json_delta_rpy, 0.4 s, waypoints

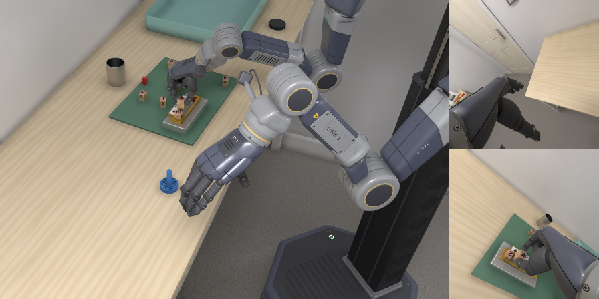R 443 -368 90, 0 0 -100, 66 -75 0, 6, tips 15 32 124, 16 62 126, 6 45 63, -10 43 56, -22 42 51. L 583 120 271, 0 0 -100, -100 0 0, 96, tips 15 12 123, 21 -106 124, 4 -106 125, -13 -107 122, -28 -104 102. Base. Camera 900 698 985, -36 -64 -68, -90 44 7

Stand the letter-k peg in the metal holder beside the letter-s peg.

{"right": {"position": {"x": 0.4, "y": 0.7, "z": -11.7}, "rotation": {"roll": -1.3, "pitch": -0.7, "yaw": -2.2}, "grip": 0.00, "thumb": {"thumb_x": 0.9, "thumb_y": 13.8, "thumb_z": -4.4}, "index": {"index_x": 1.8, "index_y": -13.9, "index_z": -4.4}, "middle": {"middle_x": 0.0, "middle_y": -0.5, "middle_z": 0.2}, "ring": {"ring_x": 0.3, "ring_y": -0.2, "ring_z": -0.1}, "little": {"little_x": 0.4, "little_y": 0.0, "little_z": 0.0}}, "left": {"position": {"x": 0.0, "y": 0.1, "z": 0.1}, "rotation": {"roll": 0.0, "pitch": -0.1, "yaw": 0.0}}, "base": {"forward": -0.2, "left": 0.1, "turn_left": 0.0}}
